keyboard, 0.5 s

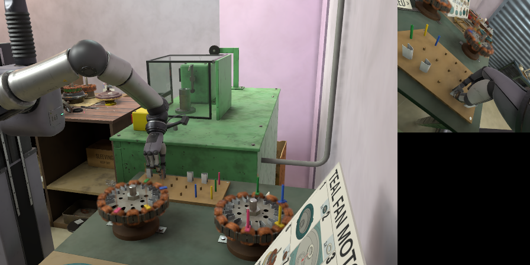R -125 421 943, 17 98 -5, -30 0 -95, 3, tips 13 28 104, 13 51 105, 6 37 62, -8 34 55. Base. Camera 449, -1 31 95, 100 3 0

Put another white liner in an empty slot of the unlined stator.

> r15 s1 e1 x3 thumb 0 2 0 index 0 -2 -1 middle 0 0 -2
